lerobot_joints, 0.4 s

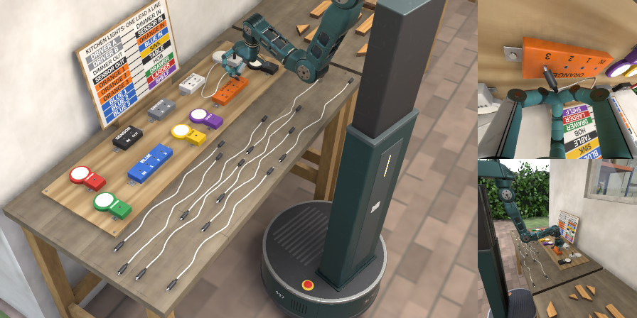R joints -5 11 98 -11 -93 -81, 514 84 72, 31 50 -81, -8 86 50, 0, tips 0 -4 137, 8 5 138, -7 4 137. Torso joints 787. Base. Camera -770 1224 1346, 51 -48 -71, -68 -74 1
{"j1.pos": -4.6, "j2.pos": 11.0, "j3.pos": 97.7, "j4.pos": -11.1, "j5.pos": -92.6, "j6.pos": -80.6, "grip.pos": 0, "thumb_x.pos": 0.0, "thumb_y.pos": -4.4, "thumb_z.pos": 137.4, "index_x.pos": 8.2, "index_y.pos": 4.7, "index_z.pos": 138.4, "middle_x.pos": -6.8, "middle_y.pos": 3.9, "middle_z.pos": 137.3, "t1.pos": 787.3, "forward.pos": 0.0, "left.pos": 0.0, "turn_left.pos": 0.0}

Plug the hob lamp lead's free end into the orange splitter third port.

{"j1.pos": -11.1, "j2.pos": 17.2, "j3.pos": 91.8, "j4.pos": -25.4, "j5.pos": -103.6, "j6.pos": -82.2, "grip.pos": 21, "thumb_x.pos": 0.0, "thumb_y.pos": 19.6, "thumb_z.pos": 111.4, "index_x.pos": -23.9, "index_y.pos": -13.3, "index_z.pos": 97.4, "middle_x.pos": 24.2, "middle_y.pos": -14.1, "middle_z.pos": 98.3, "t1.pos": 787.1, "forward.pos": 0.0, "left.pos": 0.0, "turn_left.pos": 0.0}
